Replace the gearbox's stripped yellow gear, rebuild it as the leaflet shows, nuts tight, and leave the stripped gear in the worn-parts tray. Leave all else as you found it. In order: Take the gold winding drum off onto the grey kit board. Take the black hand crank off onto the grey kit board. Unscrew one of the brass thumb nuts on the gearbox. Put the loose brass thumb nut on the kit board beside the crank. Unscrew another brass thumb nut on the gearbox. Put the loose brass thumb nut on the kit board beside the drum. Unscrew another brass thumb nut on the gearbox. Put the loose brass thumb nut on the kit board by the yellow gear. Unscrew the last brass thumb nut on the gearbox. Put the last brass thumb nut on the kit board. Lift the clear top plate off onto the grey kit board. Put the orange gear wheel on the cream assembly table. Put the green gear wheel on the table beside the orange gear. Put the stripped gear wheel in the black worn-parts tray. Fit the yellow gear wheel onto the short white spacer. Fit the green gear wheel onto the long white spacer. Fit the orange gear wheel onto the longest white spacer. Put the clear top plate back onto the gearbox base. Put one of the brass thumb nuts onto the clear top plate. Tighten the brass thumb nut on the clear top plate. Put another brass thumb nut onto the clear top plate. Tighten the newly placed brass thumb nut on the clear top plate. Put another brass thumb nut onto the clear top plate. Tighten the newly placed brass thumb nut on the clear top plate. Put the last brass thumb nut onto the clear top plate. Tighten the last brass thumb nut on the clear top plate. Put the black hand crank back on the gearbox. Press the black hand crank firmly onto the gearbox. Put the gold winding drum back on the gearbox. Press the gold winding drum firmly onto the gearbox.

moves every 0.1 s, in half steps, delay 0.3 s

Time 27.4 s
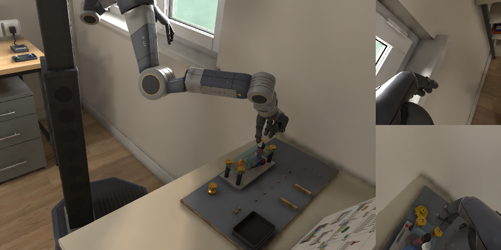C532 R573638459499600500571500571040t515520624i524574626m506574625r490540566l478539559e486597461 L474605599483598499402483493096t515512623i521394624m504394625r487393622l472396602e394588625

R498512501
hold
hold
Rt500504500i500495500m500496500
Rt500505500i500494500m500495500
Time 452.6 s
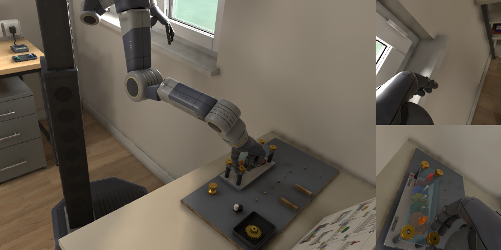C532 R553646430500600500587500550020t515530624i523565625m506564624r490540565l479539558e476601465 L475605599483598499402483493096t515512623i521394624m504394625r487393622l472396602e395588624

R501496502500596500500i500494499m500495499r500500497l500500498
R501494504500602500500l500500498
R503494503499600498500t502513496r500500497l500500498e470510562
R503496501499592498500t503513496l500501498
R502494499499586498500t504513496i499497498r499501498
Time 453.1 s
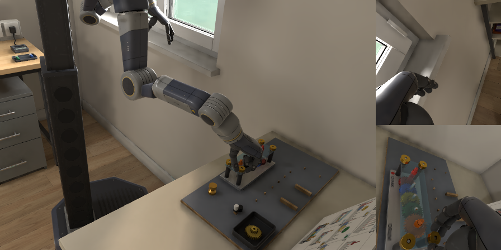C532 R553646430499600501600501500015t514532624i524562625m507562624r491540560l479539554e468605478 L474605599483598499402483493096t515512623i521394624m504394625r487393622l472396602e395588624

R501496497497586499500t504512497i499497499
R501496497497588499500t504511497m499496498l500501499e521500510
R502496499497580499500t502508498i499497500m499497499
R501498502497548499500t500503500i500499500m500499500
R500498500499508498500t499499500i500501500m501501500l500499501
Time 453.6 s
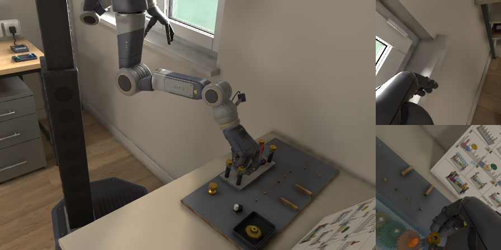C532 R553646430500600501566501425015t514532624i524562625m507561625r490541557l479540552e467605484 L474605599483598499402483492096t515512623i521394624m504394625r487393622l472396602e395588624

R499498498500464500500t500498500i500502500m501502500
R499496496500430500500t501498500i500503500m500503500
R499496496500418500500i500501500m500502500
R499496498500414500500e495498485
R502498499499412498500t500500499
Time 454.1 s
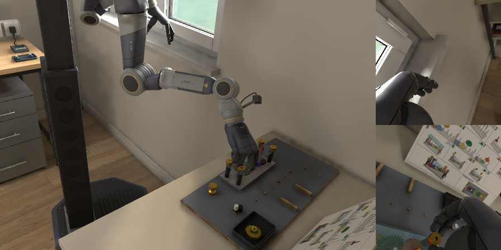C532 R553646431500600500559500419019t513530624i523563625m507564625r490541557l478540552e467605485 L474605599483598499402483493096t515512623i521394624m504394625r487393622l472396602e395588624

R499498498499408498500e516496456
R497498499500404500500
R495502498500398500500
R496504501502396499500t499501500
R496502499502428499500
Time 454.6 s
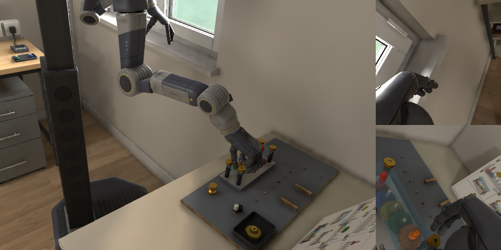C532 R554645431500600500600500491022t514527624i523564625m507565625r490541557l478540552e469604476 L474606599483598498402483492096t515512623i521394624m504394625r487393622l472396602e395588624

hold
R496500501501494502500
hold
Rt502501500i500498500m500498500r500499507l501499506
Ri500499500m500499500r500499509l501499507
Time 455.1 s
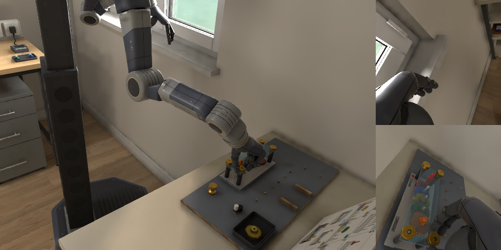C532 R553646430500600500587500550021t513528624i523564625m507565625r490541557l478540552e477601465 L475605599483598499402483493096t515512623i521394624m504394625r487393622l472396602e395588624

R498498501500502500500t502506499i500498499m499497499r500500506l501500505
Rt502511497i499496498m499495498r500501499l500501499
R496498501500504500500t502514497i499495499m499495498r500500497l501500497
R498498501500538500500m500496499r500500497l501500497
R498496501500582500500i500495499r500500497l501501498
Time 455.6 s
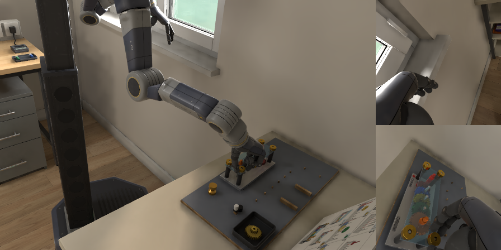C532 R553646431500600500587500550018t515530624i523562625m506563624r490540565l479539559e477601465 L474605599483598499402483493096t515512623i521394624m504394625r487393622l472396602e395588624

R498494501500600500500i499494498m500496499l500501498
R501496502499600498500t501513496i499493498m500495498r500501497l500500498
R503496501497596499500m500494498r500501497l500500498e471508553
R502494499497590499500t502513496l500501498
R501494497499586498500
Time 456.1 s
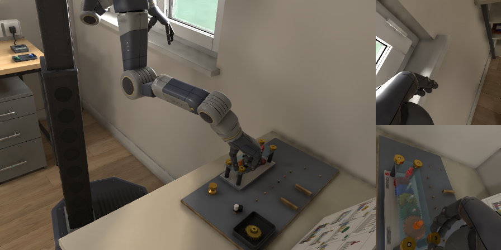C532 R553646431499600501600501492014t514532624i523561625m506562624r490540560l479540554e468605479 L474605599483598499402483493096t515512623i521394624m504394625r487393622l472396602e395588624

R501496497499586498500t504513496r500501498l500501498
R499496498498586501500e526498507
R499496498497568499500t502506498i500497499m500497499r500501500l500500499
R498500501497532499500t499500500i500499500m500501500r500499501l500500501
R498500501500488500500t499499500i500502500m500502500
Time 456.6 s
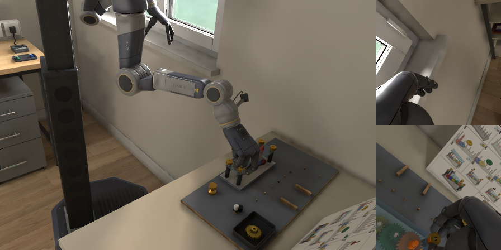C532 R553646431500600501560501420014t514532624i523561625m506561625r490542557l478541551e468605485 L474605599483598499402483493096t515512623i521394624m504394625r487393622l472396602e395588624

R497498499501448502500t499498500i500503500m500503500
R499496496501424502500t500498500i500503500
R499496496500416500500e488500491
R501496497499414498500m500501500
R500498500499410498500e508498465
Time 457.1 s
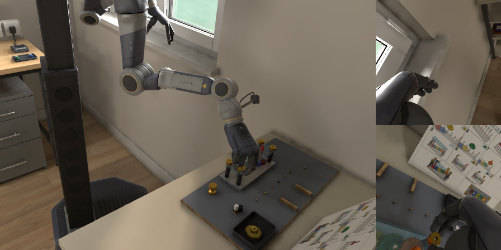C532 R553646431499600500564501423019t513529624i524563625m506564625r490541557l478541552e467605485 L474605599483598499402483493096t515512623i521394624m504394625r487393622l472396602e394588624

R498500501502406499500i500501500r500500502l501499502
R495500498500402500500e532488437
R496500501500394500500t501500500m500501500l500500502
R495502498502406499500t501501500i500499500m500499500r500499507l500499506
R497500499502448499500t502505499
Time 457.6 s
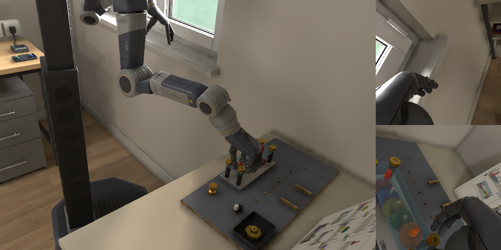C532 R553646431500600500600500498022t514528624i524565625m506565625r490541558l478541553e470604475 L474605599483598498402483492096t515512623i521394624m504394625r487393622l472396602e395588624

R496500501t502510498i499496499m500496499r500500502l501499502
Rt501503500i500497500m500497500r500500502l501500501
R497498503500514500500t501503500i500499500m500499500r500500501
R499498503500556500500t501507498i500497499m500498499r500501499l500500499
R498498501500592500500t502513496i499495498m500496498r500500497l500500497
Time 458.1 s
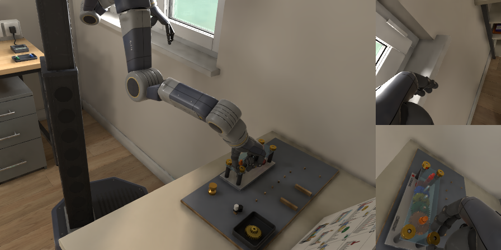C532 R553646430500600500587500549017t515531624i523563625m506563624r490540564l479539558e476601465 L474605599483598499402483493096t515512623i521394624m504394625r487393622l472396602e395588624

R498496501500602500500
R501494502499600498500t503513497i499495499m500495499r500500497l501501498
R502494499499594498500r500500497l501501498e479506548
R502494499499586498500l501501498
R502496499497584499500t503512496r500500497l500500498
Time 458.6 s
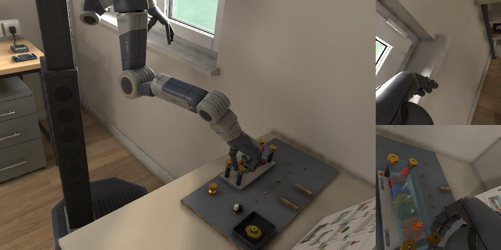C532 R553646431499600501599501485015t514532624i523562625m506562624r490540562l479539556e467605480 L474605599483598499402483493096t515512623i521394624m504394625r487393622l472396602e395588624

R501496497497586499500
R501496497497584499500t502508498i499497499m500497499l500500498e530498502
R500498500498554501500t501503500i500499500m500499500r500500501l501500500
R498500501500516500500t499500500i500501500m500501500l500500501
R499498498500472500500t500498500i500502500m500502500
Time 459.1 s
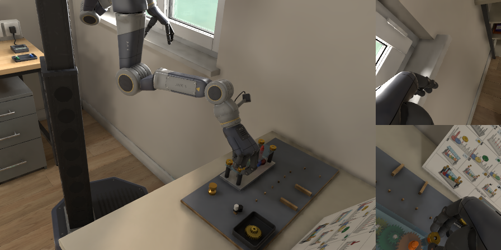C532 R553646431500600501556500417015t515532624i524562625m506562625r491540559l479540553e468605484 L474605599483598499402483493096t515512623i521394624m504394625r487393622l472396602e395588624

R499496498500436500500t500497500i500503500m500503500l500500501
R499496496500420500500
R499498496500414500500i500501500e494500489
R502498499499412498500t501499500r500500502l500500502e503498473
R499498498499408498500t501499500e512496457
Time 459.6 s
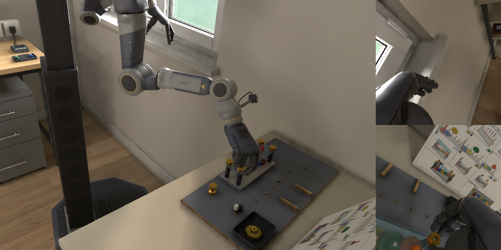C532 R553646431500600501569501427021t514529624i523565625m506565625r491540560l479540554e466605485 L474605599483598499402483492096t515512623i521394624m504394625r487393622l472396602e395588624

R497498499500404500500i500501500
R496500499502400499500r500500502l500500502
R496504501502394499500m500501500
R496502499502420499500r500500502l500500502
R496498499502464499500r499500502
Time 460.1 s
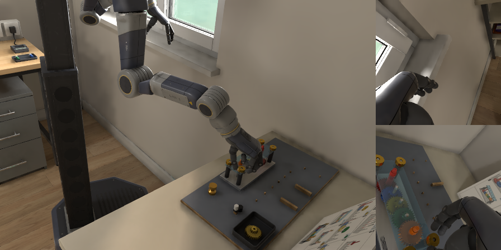C532 R553646431500600500600500506023t515528624i523566625m506566625r491540562l479540556e471604473 L474605599483598498402483492096t515512623i521394624m504394625r487393622l472396602e395588624

R496498501
Rr500500502l500499501
hold
Rr500500501
Rt500504500i500496500m500495500l501500501
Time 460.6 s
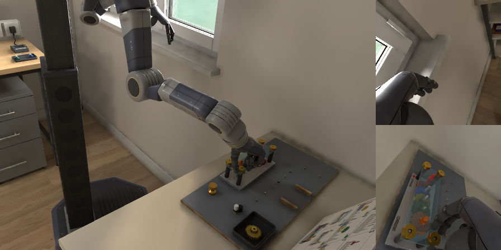C532 R553646431500600500586499550024t515528624i523566625m506566625r490540565l478540558e477601465 L474605599483598499402483493096t515512623i521394624m504394625r487393622l472396602e395588624

Rt501504499i500499500m500498499l501500500
R498500501t501509498i500497499m500496499r500501498l500500498
R498500501500502500500t500502500i500499500m500499500r500501500l500499500
R498500501500512500500t500506499i500497500m500497500r500500499l500500499
R500498500500552500500t501511497i499495499m500495498r500500497l500501498
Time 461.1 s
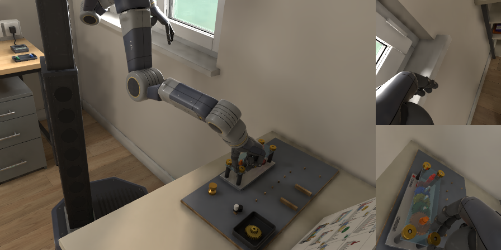C532 R553646430500600501587500550018t515530624i523564625m506563625r490540566l479539559e477601465 L474605599483598499402483493096t515512623i521394624m504394625r487393622l472396602e395588624

R498496501498590501500t502514496m499494498r500500497l501501497
R499496503500600500500t502515496i499494498m499494498r500500497
R503494501499600498500t503514496r500500497l501501498
R503494501499594498500m500495498l500500498e477506547
R502494499499586498500t503513496r500500497l500500498
